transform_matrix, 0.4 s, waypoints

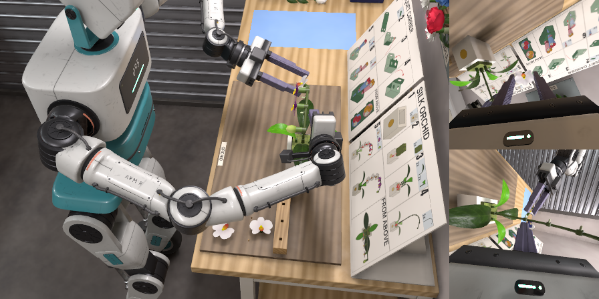R 574 43 212, -14 93 -34, 0 35 94, 0. L 532 188 186, 92 -13 -37, 24 94 26, 51. Base. Camera 549 -896 1149, -15 64 -75, 99 16 -6
right matrix: -0.991 0.004 -0.137 0.574 -0.127 0.345 0.930 0.043 0.051 0.938 -0.342 0.212; gripper: 0.000
left matrix: -0.311 0.238 0.920 0.532 0.327 0.936 -0.132 0.188 -0.892 0.260 -0.369 0.186; gripper: 0.051
base: 0.000 0.000 0.000

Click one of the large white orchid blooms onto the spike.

right matrix: -0.991 0.004 -0.137 0.573 -0.127 0.345 0.930 0.042 0.051 0.939 -0.341 0.212
left matrix: 0.097 0.045 0.994 0.497 0.108 0.993 -0.055 0.113 -0.989 0.113 0.091 0.204; gripper: 0.050
